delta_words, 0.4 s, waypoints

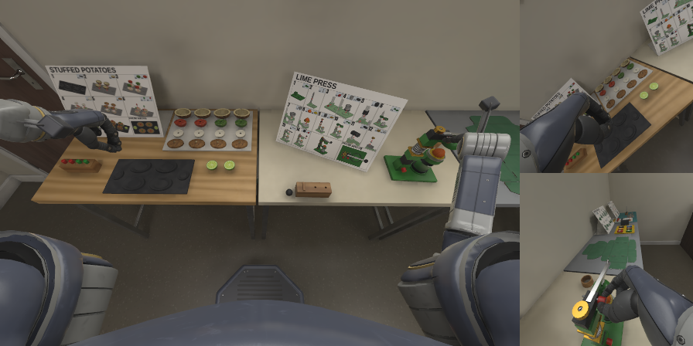R 626 475 423, 6 72 69, 100 0 -7, 2, tips 16 35 125, 16 59 126, 6 45 63, -10 43 56, -22 42 50. L -358 365 297, 0 100 0, -17 0 -99, 0, tips 16 -49 121, 21 -54 126, 6 -47 124, -10 -43 56, -22 -42 51. Base. Head 0 58. Camera 699, 0 85 53, 100 0 0

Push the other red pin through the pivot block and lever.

R up 1 away 7 tipaway 0 close 2t503521492i504479491r500500500l500500500 L right 0 tipaway 0t504474485i499518492m498513492r500500500l500500500 B500500500
